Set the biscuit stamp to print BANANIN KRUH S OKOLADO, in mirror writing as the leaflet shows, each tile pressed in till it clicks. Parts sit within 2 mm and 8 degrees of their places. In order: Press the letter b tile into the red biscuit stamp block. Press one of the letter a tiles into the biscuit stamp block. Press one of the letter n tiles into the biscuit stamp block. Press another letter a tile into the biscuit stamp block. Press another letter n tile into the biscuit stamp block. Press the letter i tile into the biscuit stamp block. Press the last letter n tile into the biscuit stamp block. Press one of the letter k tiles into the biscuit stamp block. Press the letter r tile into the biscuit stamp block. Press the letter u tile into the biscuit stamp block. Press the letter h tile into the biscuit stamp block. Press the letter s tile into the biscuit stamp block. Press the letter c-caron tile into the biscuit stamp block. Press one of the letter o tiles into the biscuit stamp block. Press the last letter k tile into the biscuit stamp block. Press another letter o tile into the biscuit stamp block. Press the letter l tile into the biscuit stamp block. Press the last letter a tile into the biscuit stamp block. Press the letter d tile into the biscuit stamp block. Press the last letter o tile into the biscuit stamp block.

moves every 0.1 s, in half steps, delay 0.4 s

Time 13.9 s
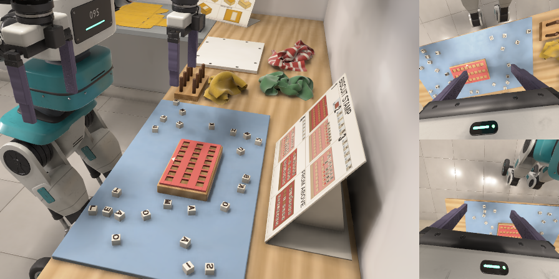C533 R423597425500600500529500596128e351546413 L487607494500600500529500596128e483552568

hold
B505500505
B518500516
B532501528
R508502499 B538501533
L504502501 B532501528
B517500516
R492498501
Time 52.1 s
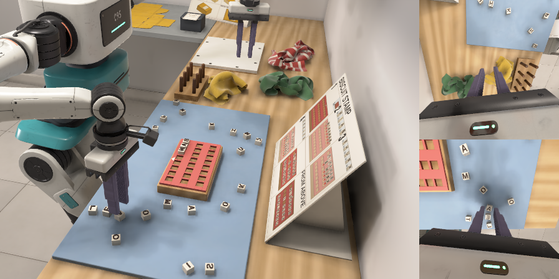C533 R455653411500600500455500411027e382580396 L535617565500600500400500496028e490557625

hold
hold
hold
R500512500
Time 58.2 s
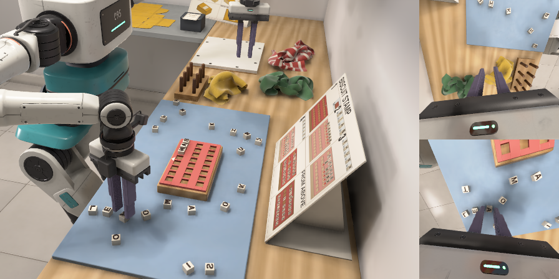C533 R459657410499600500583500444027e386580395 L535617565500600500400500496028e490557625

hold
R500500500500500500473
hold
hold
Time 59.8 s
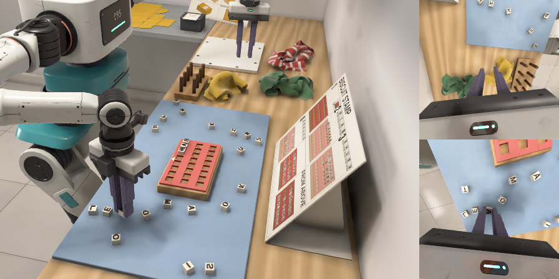C533 R459652411500600500581500442017e385580396 L535617565500600500400500496028e490557625

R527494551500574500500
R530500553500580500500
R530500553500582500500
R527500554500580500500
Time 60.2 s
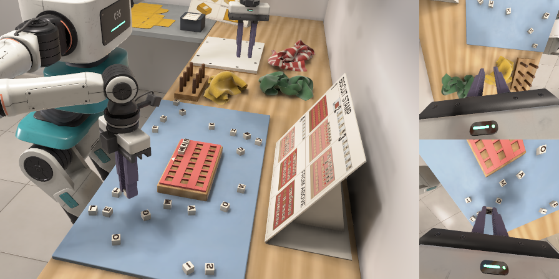C533 R462644418500600500555500417018e391580395 L535617565500600500400500496028e490557625

R527500554501580499500e554498500
R530500553501582499500e557498502
R529500552500582500500e560500505
R529500552500582500500e560500508
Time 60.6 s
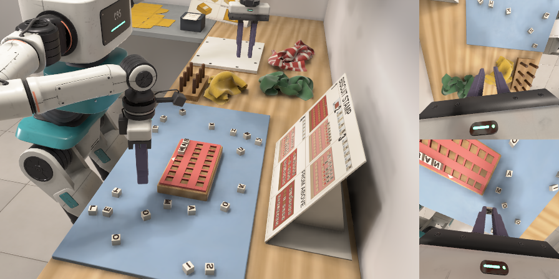C533 R469644430500600500497500400017e404581394 L535617565500600500400500496028e490557625

R529500552501580499500e559498512
R530500553501580499500e559498515
R530500553500582500500
R527500554500582500500
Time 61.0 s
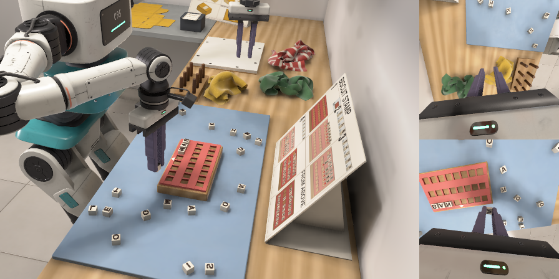C533 R475644442500600500438500421017e417581395 L535617565500600500400500496028e490557625

R527500551501578499500
R524500545501570499500
R521500537500558500500
R514500526500540500500
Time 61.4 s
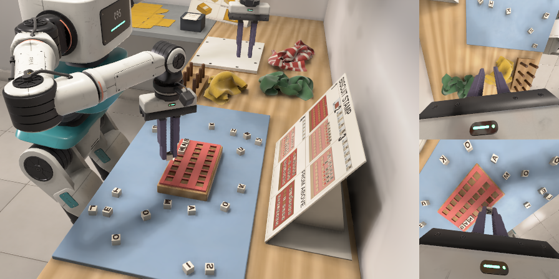C533 R482644454500600500404500472017e431581399 L535617565500600500400500496028e490556625

R509502516500524500500
R505512507500512500500
R499520501
R499518501e499500499
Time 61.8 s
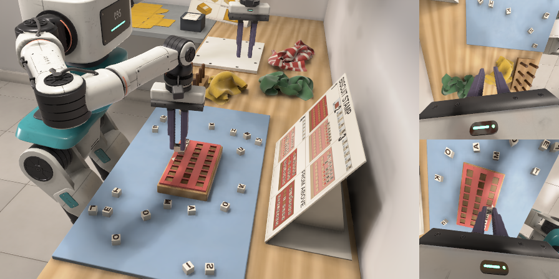C533 R486644462500600500401500516017e440581404 L535617565500600500400500496028e490557625

R500512500
R501506499
hold
hold
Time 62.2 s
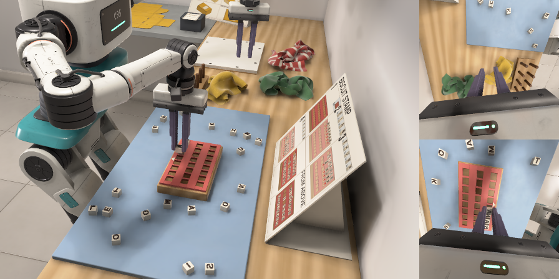C533 R487648463500600500402500521017e441582404 L535617565500600500400500496028e490557625

hold
R500508500
R500516500
R500516500
R500512500
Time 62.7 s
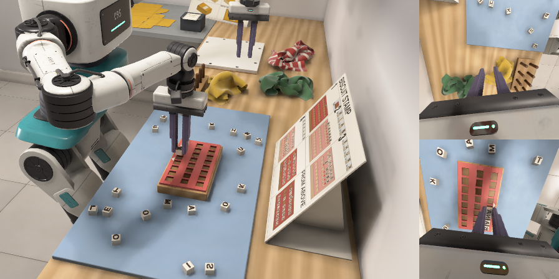C533 R487648463500600500402500521017e441582404 L535617565500600500400500496028e490557625

R500510500
R500510500
hold
hold
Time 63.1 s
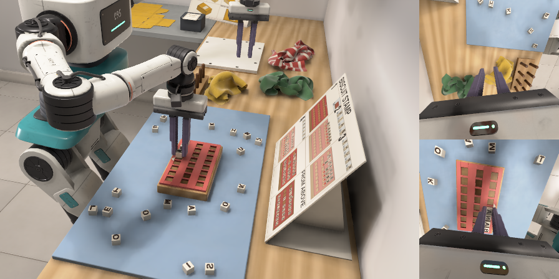C533 R487651463500600500402500521017e440583404 L535617565500600500400500496028e490557625

hold
R500508500
R500518500
R500522500
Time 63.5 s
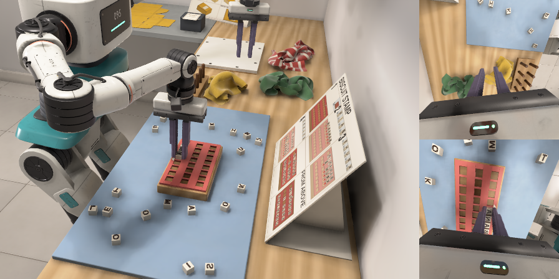C533 R487653463500600500402500521017e440584404 L535617565500600500400500496028e490557625

R500528500
R501528499
R501526499
R501514499
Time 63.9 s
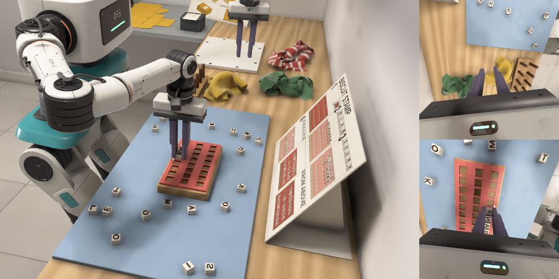C533 R487653463500600500402500521017e440584404 L535617565500600500400500496028e490556625

R501502499500500500510
R501500499
hold
hold
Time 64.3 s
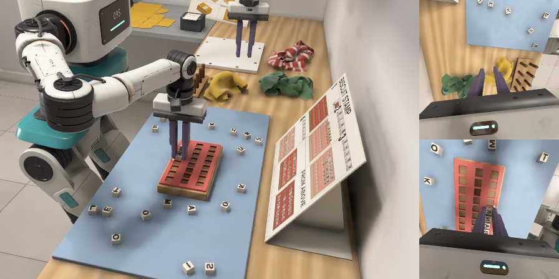C533 R487654463500600500402500521017e441584404 L535617565500600500400500496028e490557625

hold
hold
hold
hold
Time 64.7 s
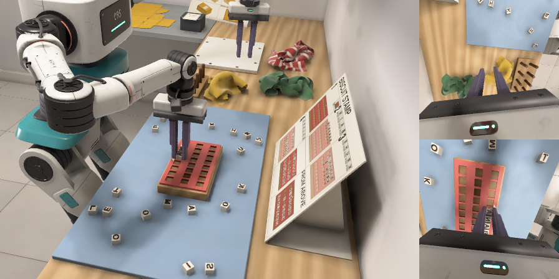C533 R487654463500600500402500521027e440584404 L535617565500600500400500496028e490557625

R499480501
R499462501
R501468508500496500500
R500482521500492500500
R498492541500486500500
R498498560500478500500
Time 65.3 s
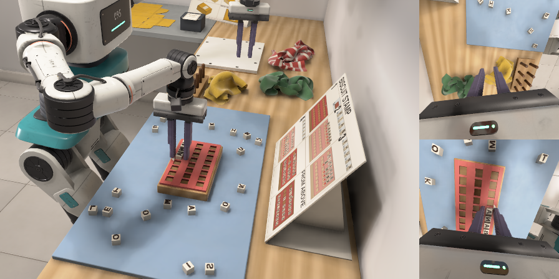C533 R487650463500600500402500521027e440583404 L535617565500600500400500496028e490557625

R499500579500470500500e559494542
R498500592500466500500
R497500597500464500500
R497500597501464501500
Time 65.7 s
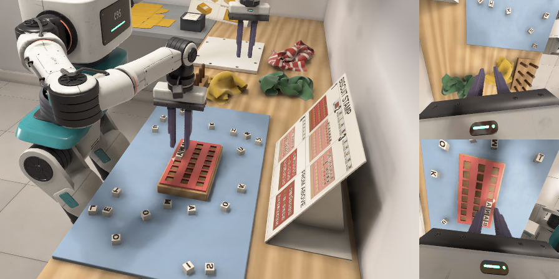C533 R486647470500600500401500512027e447582408 L535617565500600500400500496028e490557625

R497500597501464501500
R497500597501464499500
R496500598501464499500
R496500598501464501500
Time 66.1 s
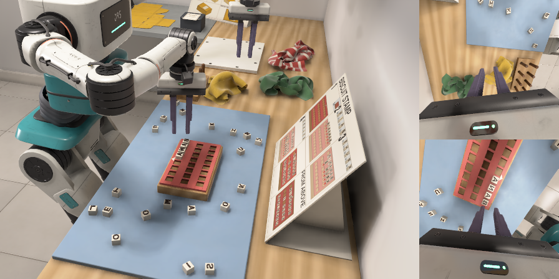C533 R486647490500600499401500486027e462582422 L535617565500600500400500496028e490557625

R497500597501466501500
R497500594501466499500
R499500582501468499500
R498502568501474499500
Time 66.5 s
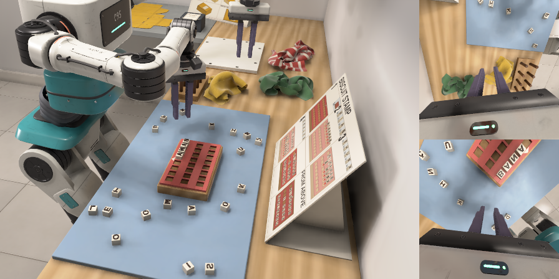C533 R485647512500600499409499459027e473582441 L535617565500600500400500496028e490557625

R499512547501484499500
R500524527503490500500
R501528511
R500526503
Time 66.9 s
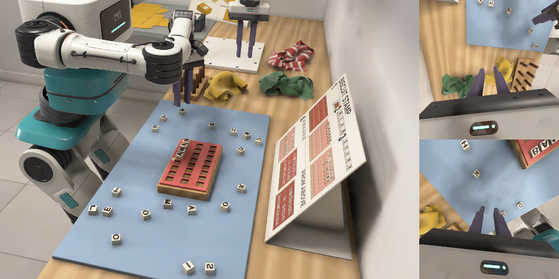C533 R485647532499600499422499437027e479582459 L535617565500600500400500496028e490557625

R499516501
hold
hold
R501512499
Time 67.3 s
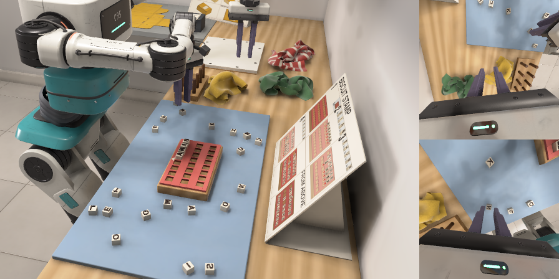C533 R484652537500600500427500432027e479585462 L535617565500600500400500496028e490557625

R503524500499502499500
R503526500
R500522500
R500516500
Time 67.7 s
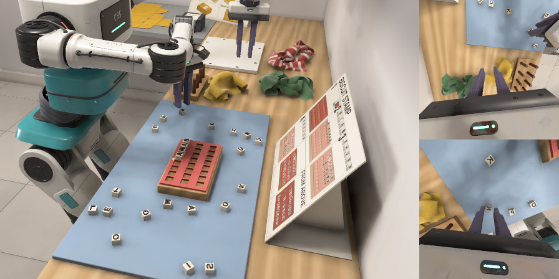C533 R484653537500600500427500432027e479586462 L535617565500600500400500496028e490557625

R500510500
hold
hold
R500500500500500500473
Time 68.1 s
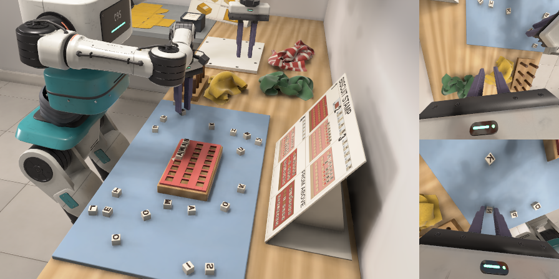C533 R485659537500600499426500433027e479588463 L535617565500600500400500496028e490557625

hold
hold
hold
hold
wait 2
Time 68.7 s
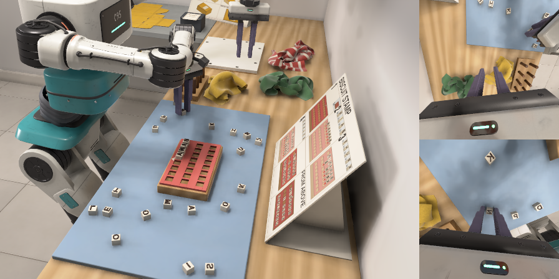C533 R485660537500600500426500433027e479588463 L535617565500600500400500496028e490557625

hold
R500480500
R500460497
R499450489500504500500
R500446476500508500500
R502452456500514500500
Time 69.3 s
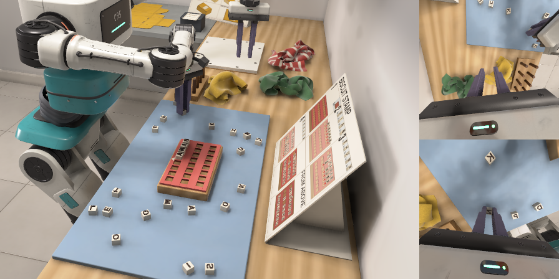C533 R485659537500600499426500433017e479587463 L535617565500600500400500496028e490557625

R500464436501522501500
R501480415500530503500
R500494401499534501500
R501500397499534501500
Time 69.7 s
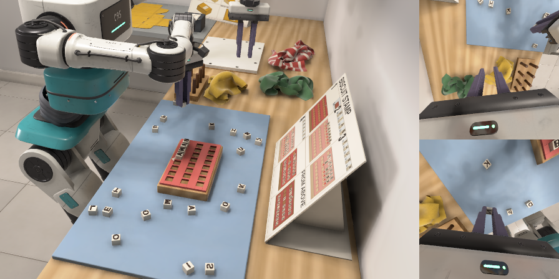C533 R485648533501600500423501436017e478582457 L535617565500600500400500496028e490557625

R501502397499534501500
R499502395499536501500
R499500395497536500500
R501500397497536500500e436492424
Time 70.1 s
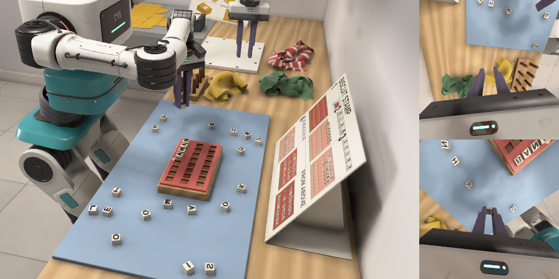C533 R485644514501600501410501456017e471581437 L535617565500600500400500496028e490557625

R501500397499536501500
R499500395500534500500
R500500398500534500500
R502500411499530501500
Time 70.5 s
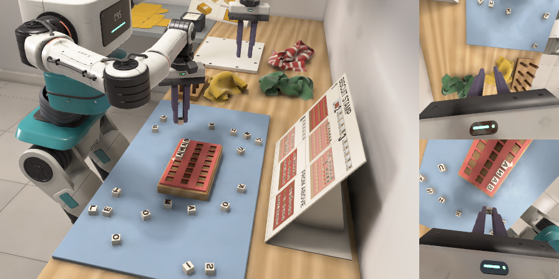C533 R485644490500600500402500482017e458581417 L535617565500600500400500496028e490557625

R501500426497526500500
R500500449497518500500
R500502470500510500500
R501512487
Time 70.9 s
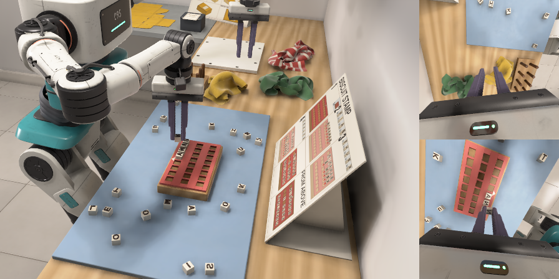C533 R485644467500600501400500509017e441581404 L535617565500600500400500496028e490557625

R501520496
R500518500
R501512501
hold
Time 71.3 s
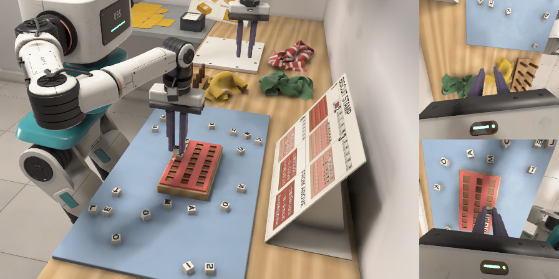C533 R485645457500600501402500521017e435582401 L535617565500600500400500496028e490557625

R500502500
hold
hold
R500508500
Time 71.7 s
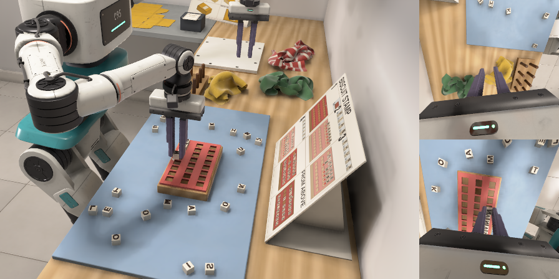C533 R485648457500600500402500521017e435583401 L535617565500600500400500496028e490557625

R501516499
R501516499
R500512500
R500510500
R500508500
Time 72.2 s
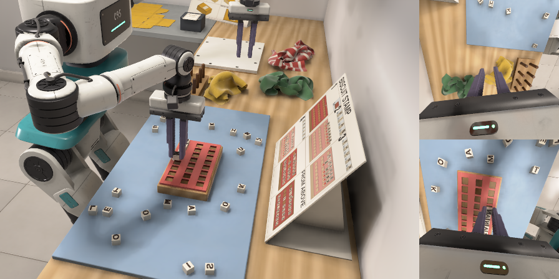C533 R485650457500600500402500521017e435583401 L535617565500600500400500496028e490557625

R500504500
R500502500
hold
hold
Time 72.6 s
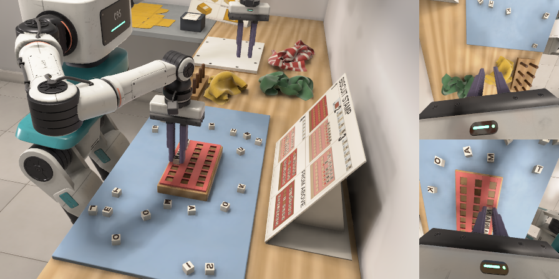C533 R485652457500600500402500521017e435584401 L535617565500600500400500496028e490557625

R500508500
R500518500
R500522500
R500528500499500501500
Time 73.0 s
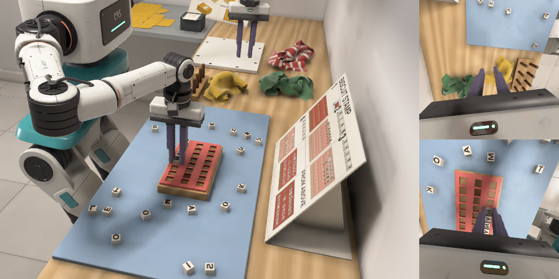C533 R486653457500600500402500521017e435584401 L535617565500600500400500496028e490557625

hold
hold
R499514499
R500502497500500500510
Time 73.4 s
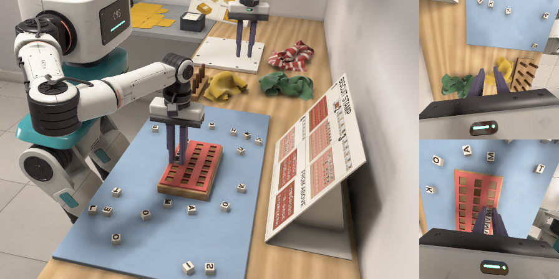C533 R485653457500600500402500521017e435585402 L534617565500600500400500496028e490557625

R500500500
hold
hold
hold
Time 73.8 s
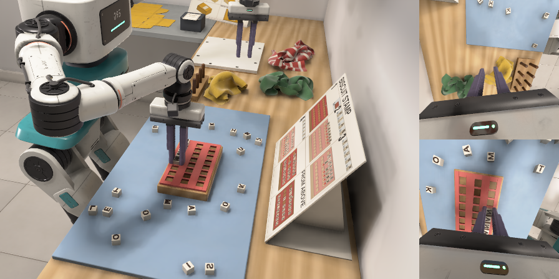C533 R485654457500600500402500521017e435585402 L535618565500600500400500496028e490557625

hold
R500480500e500486500
R500462497e497480497
R502466489500504500500e493484496 Le499500499
R503482476501506501500
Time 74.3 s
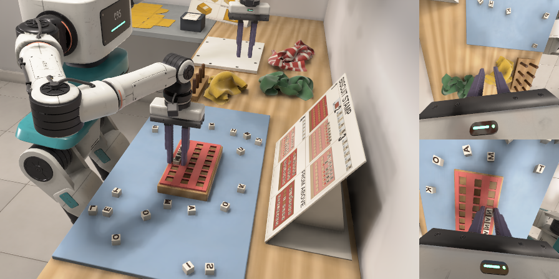C533 R485654457500600499402500521027e435585402 L535617565500600500400500496028e490557625

R506490454501512501500
R507496434500518500500
R511502416500522500500
R514502400500526500500
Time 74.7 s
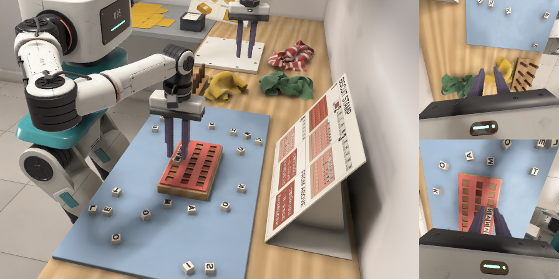C533 R486647454500600500403500523027e434582401 L535617565500600500400500496028e490556625

R515500396500528500500
R514500394499528499500
R514500394497528500500
R514500394497528500500
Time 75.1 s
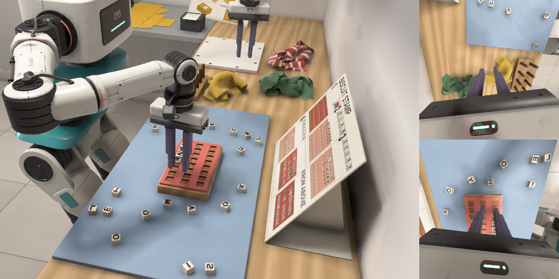C533 R488647436500600501408500539027e424582397 L535617565500600500400500496028e490556625

R516500394499528499500
R516500394499528499500e499494499
R515500396499528499500e507494501
R514500397497526500500e519496503
